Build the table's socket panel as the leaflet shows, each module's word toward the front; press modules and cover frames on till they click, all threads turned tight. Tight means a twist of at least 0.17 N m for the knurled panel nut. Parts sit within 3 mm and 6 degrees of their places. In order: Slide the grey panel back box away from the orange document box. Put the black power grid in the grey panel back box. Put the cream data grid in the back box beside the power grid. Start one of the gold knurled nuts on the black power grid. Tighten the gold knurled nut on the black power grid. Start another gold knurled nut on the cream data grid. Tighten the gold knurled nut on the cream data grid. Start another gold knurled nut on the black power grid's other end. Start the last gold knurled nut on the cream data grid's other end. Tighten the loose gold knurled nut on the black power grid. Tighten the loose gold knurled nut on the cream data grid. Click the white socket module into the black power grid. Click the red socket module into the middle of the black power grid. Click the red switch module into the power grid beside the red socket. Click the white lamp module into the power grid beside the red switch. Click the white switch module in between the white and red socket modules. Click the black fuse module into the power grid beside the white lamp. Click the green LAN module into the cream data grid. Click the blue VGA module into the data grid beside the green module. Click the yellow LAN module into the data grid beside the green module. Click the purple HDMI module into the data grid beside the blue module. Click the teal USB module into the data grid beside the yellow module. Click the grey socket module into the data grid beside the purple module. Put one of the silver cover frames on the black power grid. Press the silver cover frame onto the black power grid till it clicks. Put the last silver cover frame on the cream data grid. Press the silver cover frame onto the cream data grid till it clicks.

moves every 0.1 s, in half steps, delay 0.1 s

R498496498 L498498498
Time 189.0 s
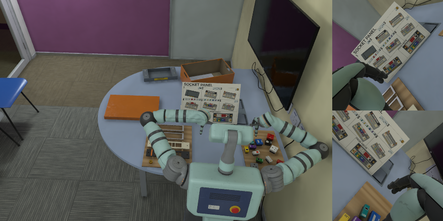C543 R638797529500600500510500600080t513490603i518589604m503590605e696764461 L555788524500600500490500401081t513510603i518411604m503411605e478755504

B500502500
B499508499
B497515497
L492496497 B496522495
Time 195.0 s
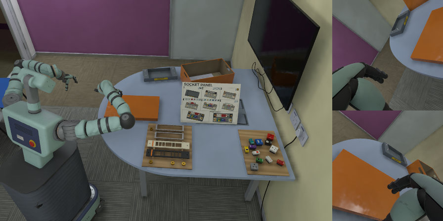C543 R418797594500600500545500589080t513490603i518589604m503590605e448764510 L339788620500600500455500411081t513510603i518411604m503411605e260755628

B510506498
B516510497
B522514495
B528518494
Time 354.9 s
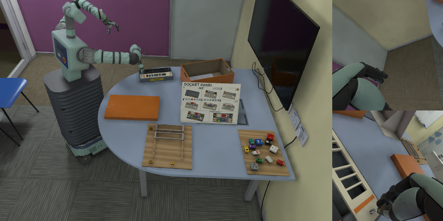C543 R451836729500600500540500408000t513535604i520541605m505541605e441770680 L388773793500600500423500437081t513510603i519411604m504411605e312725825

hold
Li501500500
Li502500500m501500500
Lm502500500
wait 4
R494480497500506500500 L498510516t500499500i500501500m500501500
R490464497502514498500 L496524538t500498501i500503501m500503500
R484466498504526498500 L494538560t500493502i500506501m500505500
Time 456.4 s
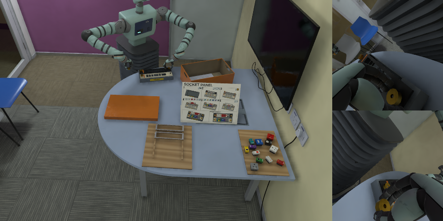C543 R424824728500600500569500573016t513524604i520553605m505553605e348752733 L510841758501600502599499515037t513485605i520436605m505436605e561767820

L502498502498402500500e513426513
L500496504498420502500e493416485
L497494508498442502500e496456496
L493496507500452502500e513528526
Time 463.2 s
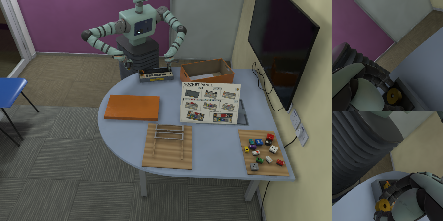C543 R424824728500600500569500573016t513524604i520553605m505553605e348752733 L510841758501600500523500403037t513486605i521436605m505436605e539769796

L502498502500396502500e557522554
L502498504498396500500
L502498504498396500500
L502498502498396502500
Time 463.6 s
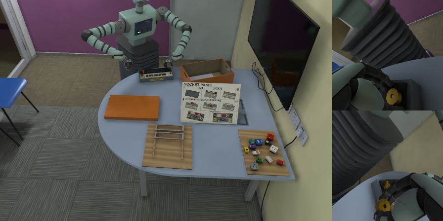C543 R424824728500600500569500573016t513524604i520553605m505553605e348751733 L510842758501600501590499456037t513486605i520436605m505436605e554772811

L502498502498396502500
L502496502498396500500e542476561
L502498504498398500500
L502498504498402500500
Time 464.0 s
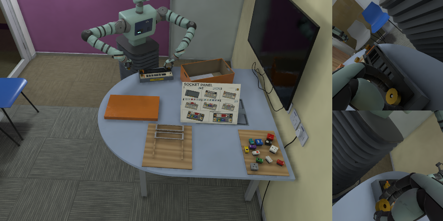C543 R424824728500600500569500573016t513524604i520553605m505553605e348752733 L511842758501600501597498525037t513486605i520436605m505436605e561769821

L500496504496416500500
L495496506498434502500e505478509
L493496507498442504500e512548535
L499498506498430500500e511586545
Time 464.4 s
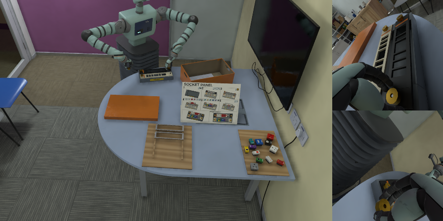C543 R424824728500600500568500573016t513524604i520553605m505553605e348752733 L511842758501600501563499578037t513486605i520436605m505436605e564759824

L504498504498410498500
L502496500498398500500
L500496500498394500500
L500496502498394498500t500495500i500504500m500505500
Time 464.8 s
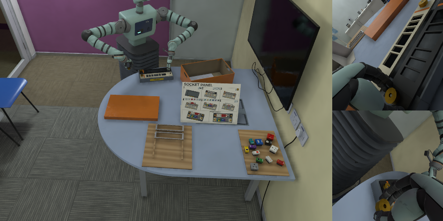C543 R425824729500600500569500573016t513524604i520553605m505553605e348752733 L511842758499600501504499600037t513486605i520436605m505436605e564777830

L500496504498394498500e451552445
L498496504500408496500t500495500i500504500m500505500
L498496504500430496500t500495500i500504500m500505500
L498498504500456498500t500496500i500504500m500505500
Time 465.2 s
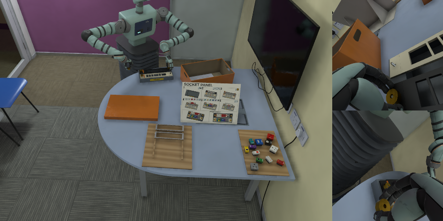C543 R424824728500600500569500573016t513524604i520553605m505553605e348752733 L511841758499600500433499574029t513481605i520440605m505441605e555788821

L500498504t500495500i500504500m500505500
L500498504502500498500t500500499i500504500m500505500
L500498504502506498500t500501500i500504501m500505500
L500498504500516500500m500500499
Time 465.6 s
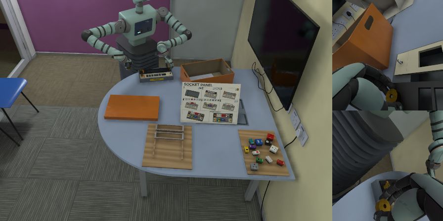C543 R424824728500600500569500573016t513524604i520553605m505553605e348752733 L511841758500600500420500561021t513479605i520444605m505446606e552791818

L500496504500532500500i500505500m500500499
L500496502500552500500t500496499i500503499m500503499
L500498502500574500500t500489497i499506498m500507498e538466540
Rt501519493 L500498504500586500500t501483495i499508497m499509497
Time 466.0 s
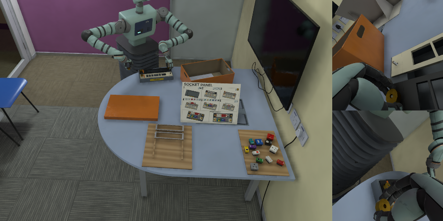C543 R424824728500600500569500573016t513524604i520553605m505553605e348752733 L511841758500600501437500578020t513480605i520447606m506447605e555789822

L498496502500590502500t501481494i499510496m499510496
L498496502500592502500
L498498504500594502500i498510497e526438519
L498498504500592502500
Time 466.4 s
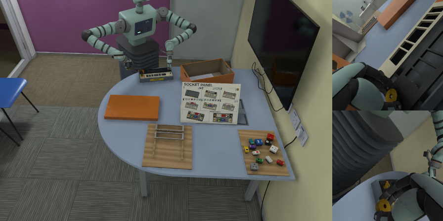C543 R424824728500600500569500573016t513524604i520553605m505554605e348752733 L511842758501600501499499600016t512477604i520448605m505449605e563779830

L495498506502592504500
L497496506502586504500e491410455
L502496502498572502500e489456467
L502496500498564500500e495524491
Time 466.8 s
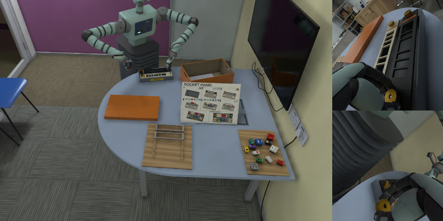C543 R425824728500600500569500573016t512524604i520553605m505554605e348752733 L511842758500600501563499578016t511477604i519448605m505448605e565762826

L500496502500572500500
L500496504502584500500
L498496504500592502500
L498496504500592502500
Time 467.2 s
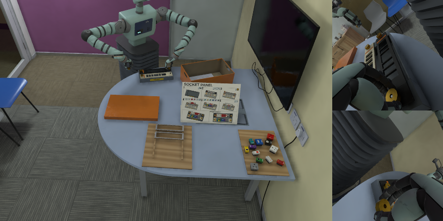C543 R424824728500600500569500573016t512524604i520553605m505554605e348752733 L511842758501600501594499533016t513477604i519447606m505449605e563769823

L498496504500590500500
L498496504500590498500e450504435
L498496504500592498500
L500496504500592498500
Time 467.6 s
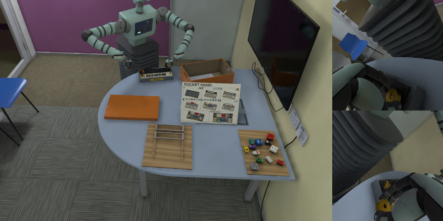C543 R424824728500600500569500573016t512524604i520553605m505554605e348751733 L510842758499600500594501465016t513477604i519447606m505449605e554774812

L500496504500592498500
L500496504500590498500e449492450
L500496504498590498500
L500496504498592498500
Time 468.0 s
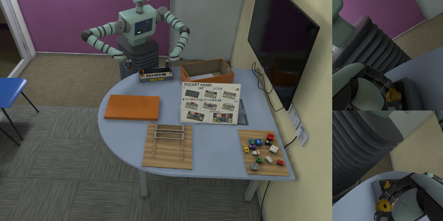C543 R424824728500600500569500573016t512524604i520553605m505554605e348751733 L510842758499600500550501413016t514477604i519448606m505450605e543774800

L502496504498592498500
L500496504498592498500e472488479
L500496502498590496500
L502496502500590498500t499482494
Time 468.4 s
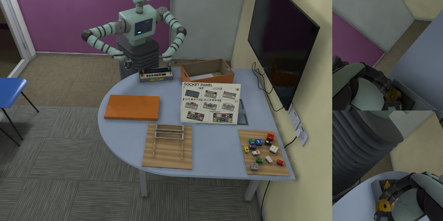C543 R424824728500600500569500573016t512524604i520553605m505554605e348751733 L511842758499600500482500402016t514477604i520447606m505450605e537772795

L502496502500592498500
Rt503520493i498490497 L502496502498590498500
L500496502496576500500e513512511
L500496502496558500500t498482494i499511496
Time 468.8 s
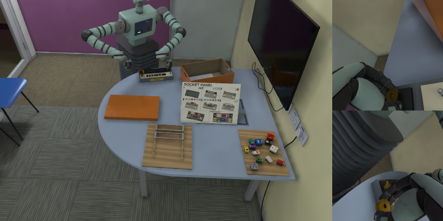C543 R424824728500600500569500573016t513524604i520553605m505554605e348752733 L511842759499600501424500435016t514477604i519447606m505450605e537774795

L500496502498536498500
Lt497483495
hold
hold
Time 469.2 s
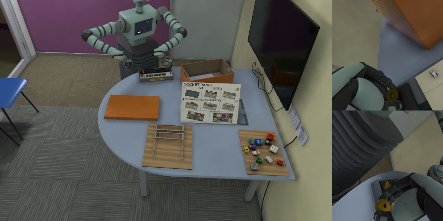C543 R424824728500600500569500573016t513524604i520553606m505553605e348752733 L511842759500600501409500459016t515477604i520447606m505450605e539775797

Lt497485495i498511496m500506497
Lt498493499i499505499m500503499
Lt500501500i500499500m500499500
hold
Lt500502500i500499500m500499500
Lt500502500i500498500m500498500
Lt500504500i500496500m500496500
Lt499505500i500493500m500489500
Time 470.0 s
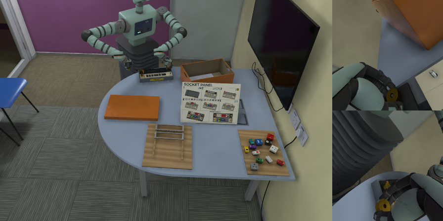C543 R424824728500600500569500573016t513524604i520553606m505553605e348752733 L511842759500600500409500459021t515479604i520444606m504448605e539775797

Lt499503500i500495499m501488499
Lt499502500m501494500
Lt499501500
Rt501519494 L500498504500486500500
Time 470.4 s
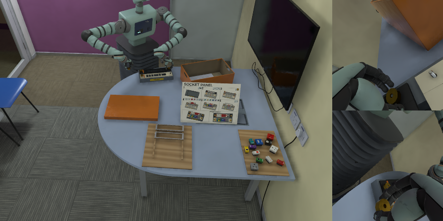C543 R424824728500600500569500573016t513524604i520553606m505553605e348752733 L511842758500600500409500459033t514483604i520438605m505437605e539775797

L498498504500464500500t499500500
L498498504500436502500
L498496502500412500500
L500496502500416500500
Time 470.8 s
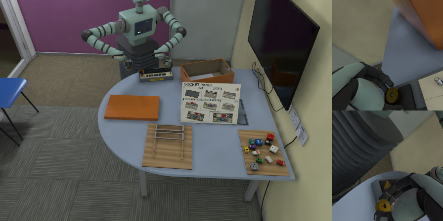C543 R424824728500600500569500573016t513524604i520553605m505553605e348752733 L510842759500600500423500436033t513484604i520438605m505437605e536772795

L500496502500436500500t500499500m500501500
L502496504500462500500t500495500i500504500m500505500
hold
Lt500496500i500504500m500505500
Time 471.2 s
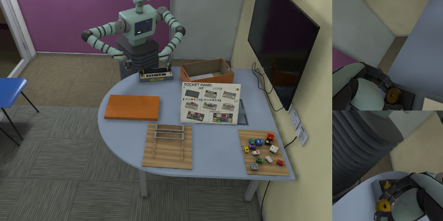C543 R424824728500600500569500573016t512524604i520553605m505553605e348752733 L510842759500600501463501407031t513482604i520438605m505439605e535770793

L500498502500500500500t500496500i500504500m500505500
Lt500501500i500504500m500505500
Li500504500m500505500
Li500504500m500505500
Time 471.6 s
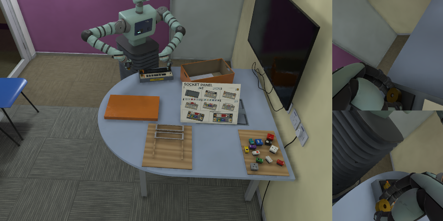C543 R424824728500600500569500573016t512524604i520553605m505553605e348752733 L510842759500600501464501407022t513479605i520444605m505446605e535770793

Li500499500m500505500
L500496502t500497500i500501500m500501500
Lt501486497i499506498m500505497
Lt501481495i499509498m499507496
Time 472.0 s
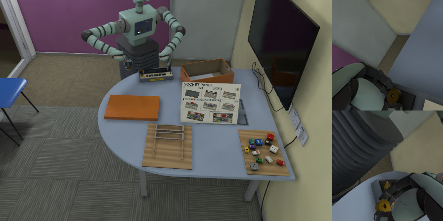C543 R424824728500600500569500573016t512524604i520553605m505553605e348752733 L510842759500600501464501407018t513478604i520446605m505449605e535770793

Lt502480494i498510497m499509495
L500496504498508500500t502478492i498512496m499510495
L502496504498518500500t502476490i498513495m500510495
L502498502500532502500
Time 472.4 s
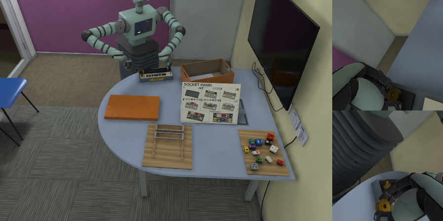C543 R424824728500600500569500573016t512524604i520553605m505553605e348752733 L510842759500600500458500409015t514476604i520446605m505451604e535770793

L502496502500544500500t502472488i498517494m500512495
L502496502500550500500t501469486i497519493m499513494
L504496502500552500500t500466484i496521492m499514493
L504496502500552500500t499466483
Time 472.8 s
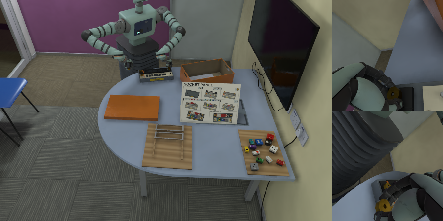C543 R424824728500600500569500573016t512524604i520553605m505553605e348752733 L510842759500600500432500426013t518476604i520446605m503454604e535771794

L502496502500552500500t498466483i498522491e513522513
L502496504500544500500t496467483
L502496504498532500500t494468483i502524490
L502496504498520500500t492468483i504525489
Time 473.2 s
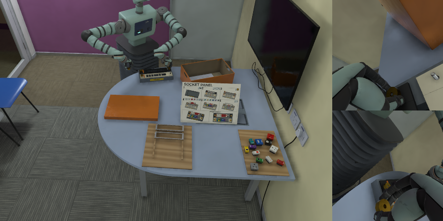C543 R424824728500600500569500573016t512524604i520553605m505553605e348752733 L510842759500600500410500456010t521473603i516445606m501457603e538775797

L504496502500508500500t490468484i500524490
L504496500t495468483i494522490m503506496
hold
Lt506469485i492525490m501510496
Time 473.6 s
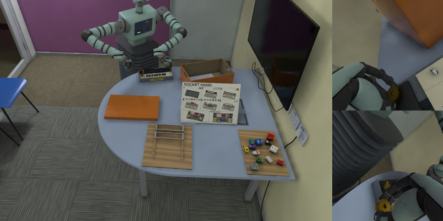C543 R424824729500600500568500573016t512524604i520553605m505553605e348752733 L510842759500600501409500459000t503464600i522447605m504458602e539775797

Lt513481490i496521492m499513493
Rt503520493 Lt512481490i497520492
Lt512480489i495520491m497514492
Lt511484492i495516493m498514492
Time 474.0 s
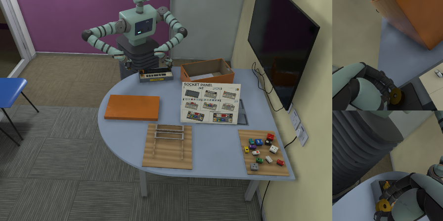C543 R425824729500600500568500573016t513524604i520553605m505553605e348752733 L512842759500600500409501459000t505457598i521451605m505455605e539775797

Lt509500501i498505498m500502497
Lt506519506i500492500m500488500
Lt506526506i502488500m499484500
Lt506529506i501488500m500487501
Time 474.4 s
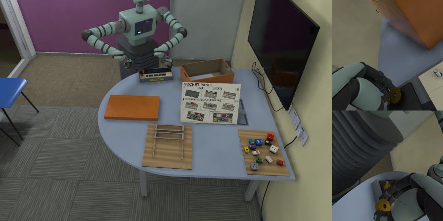C543 R424824729500600500569500573016t513524604i520553606m505553605e348752733 L511842759500600500409500459000t505459598i520446605m506448605e539775797

Lt508533506i500492500
Lt510536505i500498500m500497500
Lt513537504
Lt507511501
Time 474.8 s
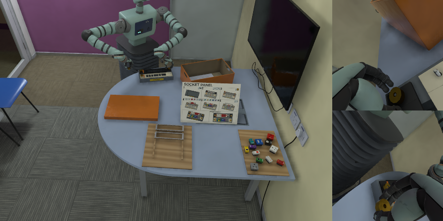C543 R424824728500600500569500573016t513524604i520553606m505553605e348752733 L511842759500600500409500460039t512489604i520437605m506438605e539775797

Lt500493500
Lt496487500
Lt497490500
hold
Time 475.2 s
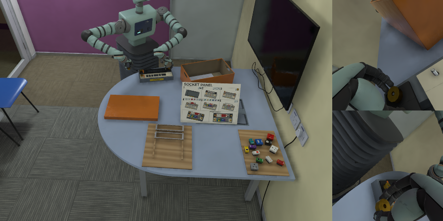C543 R424824728500600500569500573016t513524604i520553606m505553605e348752733 L511842759500600500409500459037t514487604i520438605m506437605e539775797

hold
L500498500500488500500
L502496500500468500500
L502496502500444500500
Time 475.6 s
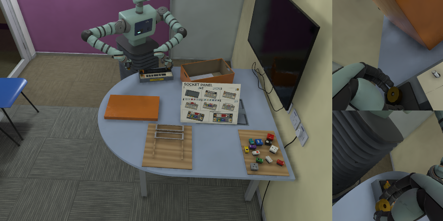C543 R424824728500600500569500573016t513524604i520553606m505553605e348752733 L511842758500600500414500449034t513484605i520438605m506437605e538774796

L502498502500418500500
L500496502500414500500
L500496502500432500500
L500496502500458502500t500496500i500505500m500505500
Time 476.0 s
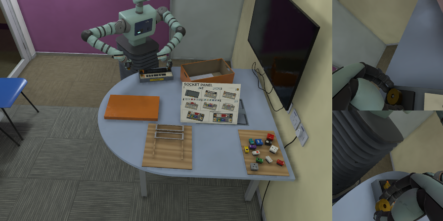C543 R424824728500600500569500573016t513524604i520553606m505553605e348752733 L511842758501600501451501413034t513484605i520438605m506437605e535770793

L500496504498482502500
Lt500496500i500505500m500505500
Rt501519493 L500498502500500500500t500496500i500505500m500505500
Lt499500500i500505500m500505500
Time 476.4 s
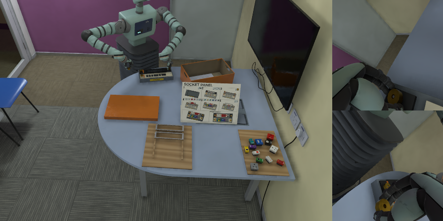C543 R424824728500600500569500573016t513524604i520553606m505553605e348752733 L511842758500600500463500407026t513481605i520443605m506443605e535770793

Li500505500m500505500
L502498504i500505500m500505500
Lt500501500i500500499m500505500
Li500499500m500505500
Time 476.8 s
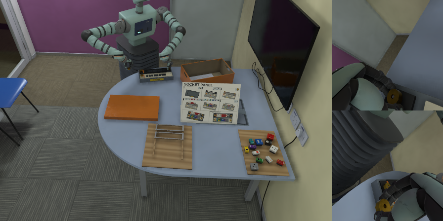C543 R424824728500600500569500573016t513524604i520553606m505553605e348752733 L511842758500600500463500407021t512482605i520447606m506449605e535770793

Lt501491499i499505499m500503499
Lt502479494i498511497m499508495
Lt502479494
L500496502500506500500t502478493i498512496m499509495
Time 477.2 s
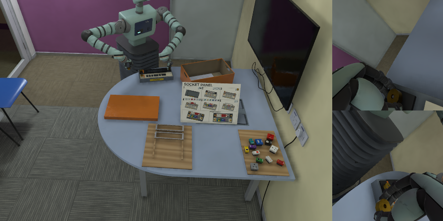C543 R424824728500600500569500573016t513524604i520553606m505553605e348752733 L511842758500600500463500407017t513479604i520448605m505451605e535770793

L500496504500516500500t502475491i498514495m500510495
L502496504500530500500t502473490i498515494m500511495
L502496504500542500500
L502496502498548500500t501469487i497517493m499512494
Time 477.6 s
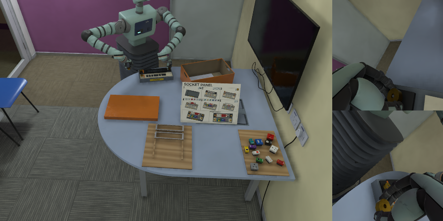C543 R424824728500600500569500573016t513524604i520553606m505553605e348752733 L511842758500600501448500414016t515479604i521448605m506452604e535770793

L502496502498550500500t500466485i496518492m498513493
L504496500500550500500t501464483i495520491m498513492
L504496498500550500500t506465483i494524490m499513494
L504496500500546500500i494525489m501507497
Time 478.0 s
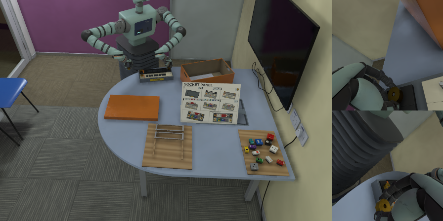C543 R424824728500600500568500573016t513524604i520553606m505553605e348752733 L510842759500600500420500439009t511475603i522448606m503459601e536772795

L506496501500536500500i493527488e511520513
L504498498500522500500
Lt505465482i495528487m501503499
hold
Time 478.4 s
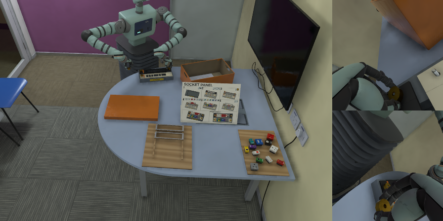C543 R424824728500600500569500573016t513524604i520553606m505553605e348752733 L511842759500600501409500459008t512475604i521447607m503462601e539775797

hold
Lt502481494i498515495m501502499
Lt500501500i501501500m500501499
Lt500501500i501500500m499500499
Lt500501500i500499500m499498500
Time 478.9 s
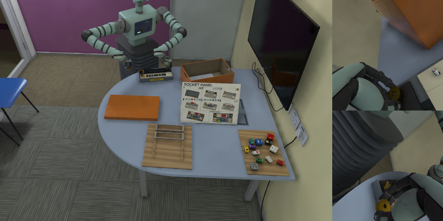C543 R424824728500600500569500573016t513524604i520553606m505553605e348752733 L511842759500600501409500459011t512477604i521446607m503461602e539775797

L502498500498500500500t500501499i500498499m499497500
Lt500502499i500497499m499496500
Lt500507500i499493499m499483503
Lt500508500i499492499m501476503
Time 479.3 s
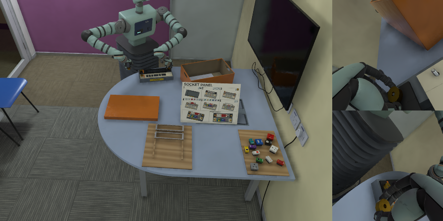C543 R424824728500600500569500573016t513524604i520553606m505553605e348752733 L511842758500600500409500459016t512479603i521443606m502458601e539775797

Lt500505501i499495500m502475503
Lt501501501i500499500m503490502
Lm503500501
hold
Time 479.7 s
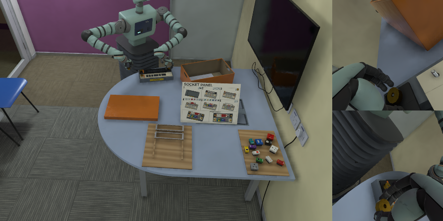C543 R424824728500600500569500573016t513524604i520553606m505553605e348752733 L511842758500600500409500459037t512485605i520437606m504434605e539775797

L502496500500488500500t500499500m501503500
L502498498500468500500
L500498498500442500500
L498498500500416500500
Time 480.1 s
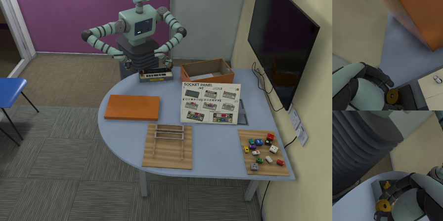C543 R424824728500600500569500573016t513524604i520553606m505553605e348752733 L511842758500600500421500438034t513484605i520438606m506438606e536773795

L500496502500414500500
L500496502500430500500
L500496502500456502500t500495500i500507500m500506500
L502496504498482502500
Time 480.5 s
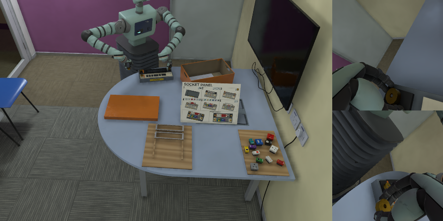C543 R424824728500600500569500573016t513524604i520553606m505553605e348752733 L511842757500600501460501408033t513484605i520438606m506438606e534770793

L502496504t500495500i500507500m500506500
L500496502500500500500t500495500i500507500m500506500
L500498502t500498500i500507500m500506500
Lt500501500i499502500m500506500
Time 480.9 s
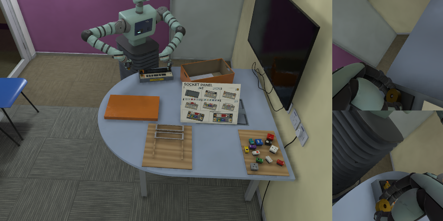C543 R424824728500600500569500573016t513524604i520553606m505553605e348752733 L511842757500600500465500406020t513478605i521446606m506446606e535770793

Lt500498499i499504498m500501499
Rt503519494 Lt501483495i498510496m499506496
Lt503469488i497517494m499512493
Lt505462481i496521491m499517491
